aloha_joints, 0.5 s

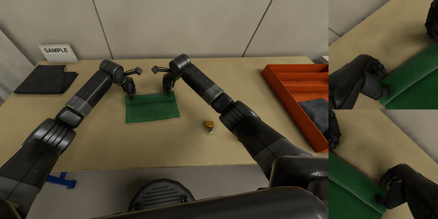R joints 55 15 -46 67 37 -76 31, 605 -101 35, -21 10 -97, 97 8 -21, 34, tips 15 22 125, 21 72 126, 4 72 125, -13 73 121, -28 74 109. L joints 57 16 -50 66 40 -74 34, 604 89 35, -22 -10 -97, -97 9 21, 35, tips 15 -22 124, 21 -72 126, 4 -72 125, -12 -72 122, -28 -74 109. Torso joints 304. Base. Head -8 52. Camera 84 -11 586, 58 -9 -81, -14 -99 0
[0.999, 0.271, -0.880, 1.158, 0.696, -1.296, 0.590, 0.36, 0.015, -0.022, 0.124, 0.021, -0.072, 0.126, 0.004, -0.072, 0.125, -0.012, -0.072, 0.122, -0.028, -0.074, 0.109, 0.961, 0.264, -0.798, 1.169, 0.646, -1.322, 0.541, 0.36, 0.015, 0.022, 0.125, 0.021, 0.072, 0.126, 0.004, 0.072, 0.125, -0.013, 0.073, 0.121, -0.028, 0.074, 0.109, 0.304, 0.000, 0.000, 0.000, -0.140, 0.909]

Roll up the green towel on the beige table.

[0.992, 0.271, -0.882, 1.159, 0.691, -1.289, 0.594, 0.36, 0.015, -0.022, 0.124, 0.021, -0.072, 0.126, 0.004, -0.071, 0.125, -0.012, -0.073, 0.122, -0.028, -0.074, 0.109, 0.954, 0.264, -0.799, 1.171, 0.641, -1.314, 0.543, 0.36, 0.015, 0.022, 0.125, 0.021, 0.072, 0.126, 0.004, 0.072, 0.125, -0.013, 0.073, 0.121, -0.028, 0.074, 0.109, 0.304, 0.000, 0.000, 0.000, -0.140, 0.909]
